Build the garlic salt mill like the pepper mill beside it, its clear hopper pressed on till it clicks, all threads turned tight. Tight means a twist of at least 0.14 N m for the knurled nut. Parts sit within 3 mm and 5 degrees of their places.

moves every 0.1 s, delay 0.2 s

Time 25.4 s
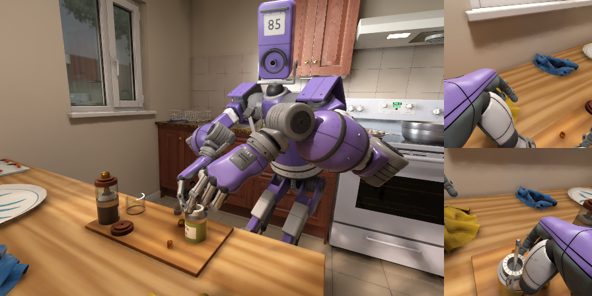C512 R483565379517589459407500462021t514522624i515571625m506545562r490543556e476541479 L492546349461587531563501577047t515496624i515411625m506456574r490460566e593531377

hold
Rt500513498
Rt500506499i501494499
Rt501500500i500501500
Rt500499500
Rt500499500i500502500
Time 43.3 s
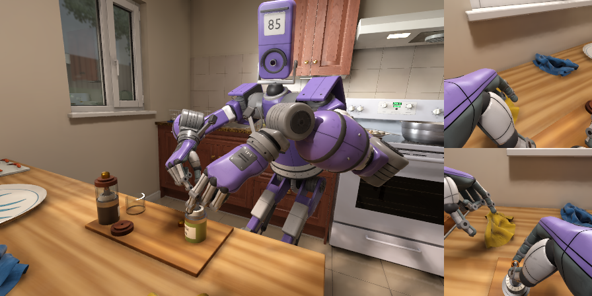C512 R483553379543584467439500421001t516535624i516557625m507545563r490543556e466534486 L492546349461587531563501577047t515496624i515411625m506456574r490460566e593531377

R500506500
R500505500
R500505500
R500506500
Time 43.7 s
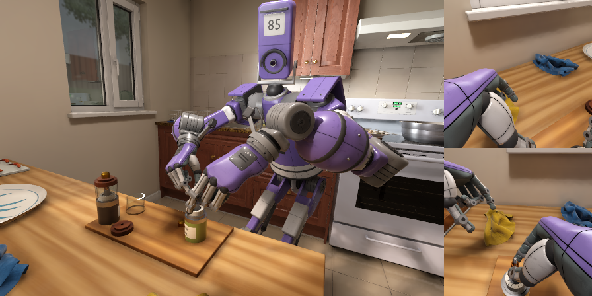C512 R483556379543584467439500421001t516535624i516557625m507545563r490543556e466535487 L492546349461587531563501577047t515496624i515411625m506456574r490460566e593531377

R500506500
R500505500
R500504500
hold
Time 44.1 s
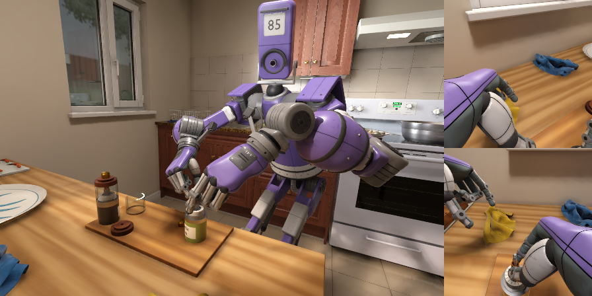C512 R483558379543584467439500421001t516535624i516557625m507545563r490543556e466536487 L492546349461587531563501577047t515496624i515411625m506456574r490460566e593531377

Rt502511497
hold
Rt501509498i501491497
Rt500504499i500496499
